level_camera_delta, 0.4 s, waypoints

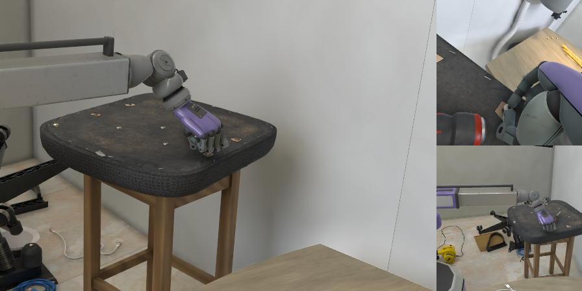R 15 582 1498, 9 98 17, 91 -1 -42, 0, tips 17 37 103, 19 57 103, 7 34 79, -8 29 73, -17 31 65. Camera 783, 2 35 94, 100 -7 0

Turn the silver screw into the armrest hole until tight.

R501497499488443502500t500496500i499504500m500500500r500500499l501500501
